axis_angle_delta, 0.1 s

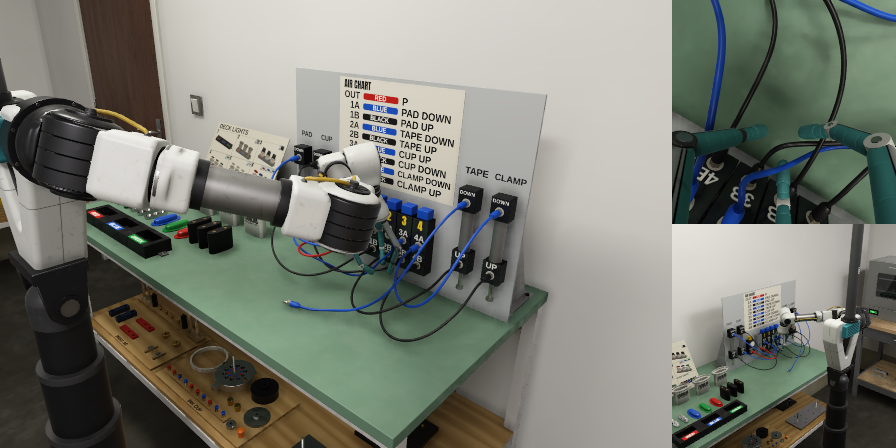R 672 -243 82, 21 -7 -98, -2 100 -7, 39, tips 0 -26 199, 21 12 199, -24 13 199. Base. Camera -223 -933 668, 67 63 -38, 69 -72 1

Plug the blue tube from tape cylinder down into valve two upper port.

position: -2.8 -0.1 0.1; rotation: 0.43 0.78 0.46 0.1; gripper: 4.2; thumb: 0.0 0.0 0.1; index: 0.5 0.1 0.1; middle: 0.1 0.0 0.0
base: 0.0 0.0 0.0
